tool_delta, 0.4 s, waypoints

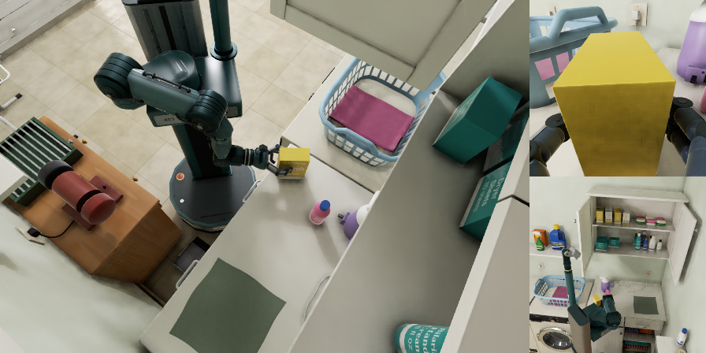R 118 911 471, 99 14 -1, -1 0 -100, 59, tips 0 -39 122, 10 35 123, -10 35 123. Camera 1011, 4 91 41, 100 -4 0

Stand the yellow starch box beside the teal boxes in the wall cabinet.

R500500500500500500486t500507500i500492500m500492500
